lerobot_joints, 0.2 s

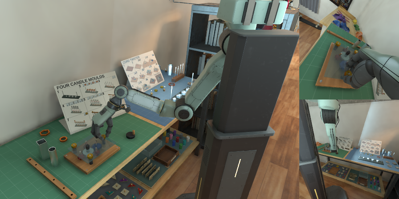R joints -75 21 88 23 -79 -37, 144 604 74, 0 0 -100, -41 91 0, 15, tips 20 38 148, 32 70 149, 8 75 149, -13 49 74. Torso joints 730. Base. Camera -835 509 821, 87 -13 -47, -14 -99 3
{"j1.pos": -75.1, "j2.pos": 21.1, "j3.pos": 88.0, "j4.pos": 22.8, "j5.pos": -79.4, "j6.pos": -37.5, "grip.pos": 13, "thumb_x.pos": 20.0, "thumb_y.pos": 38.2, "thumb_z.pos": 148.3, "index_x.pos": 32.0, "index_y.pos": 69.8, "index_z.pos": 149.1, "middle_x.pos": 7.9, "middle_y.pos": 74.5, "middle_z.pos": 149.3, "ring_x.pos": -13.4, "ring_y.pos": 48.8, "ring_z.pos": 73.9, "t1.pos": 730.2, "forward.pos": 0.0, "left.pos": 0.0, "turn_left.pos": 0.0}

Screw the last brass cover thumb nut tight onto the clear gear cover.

{"j1.pos": -75.3, "j2.pos": 21.1, "j3.pos": 88.0, "j4.pos": 22.5, "j5.pos": -79.2, "j6.pos": -37.0, "grip.pos": 0, "thumb_x.pos": 24.1, "thumb_y.pos": 74.6, "thumb_z.pos": 132.2, "index_x.pos": 28.0, "index_y.pos": 53.8, "index_z.pos": 143.1, "middle_x.pos": 7.0, "middle_y.pos": 55.6, "middle_z.pos": 141.2, "ring_x.pos": -13.4, "ring_y.pos": 49.8, "ring_z.pos": 70.9, "t1.pos": 730.2, "forward.pos": 0.0, "left.pos": 0.0, "turn_left.pos": 0.0}
